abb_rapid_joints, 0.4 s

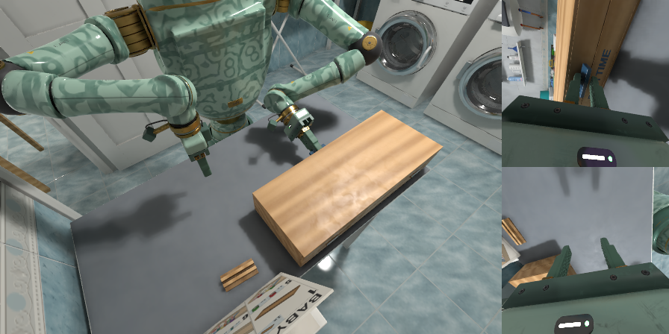R joints 113 51 -109 128 -121 91 -41, 415 -201 939, 10 1 -100, -100 0 -10, 56. L joints 78 28 -117 124 40 -133 75, 479 128 866, 92 13 -36, -36 -5 -93, 18. Torso joints 284. Base. Camera 820 -211 1422, -56 20 -81, 44 89 -8
T_ROB_R: MoveAbsJ [113.1,51.2,-108.9,127.5,-120.7,91.3,-41.0], vmax, fine, tool0;
T_ROB_R: g_MoveTo 55.6;
T_ROB_L: MoveAbsJ [78.4,28.0,-117.4,123.9,39.8,-133.2,75.5], vmax, fine, tool0;
T_ROB_L: g_MoveTo 18.1;
Set_torso [283.9];
Set_base [0.0,0.0,0.0];

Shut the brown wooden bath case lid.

T_ROB_L: MoveAbsJ [78.3,27.8,-116.8,123.9,40.8,-133.5,75.1], vmax, fine, tool0;
T_ROB_L: g_MoveTo 31.9;
Set_base [0.0,-0.2,0.0];
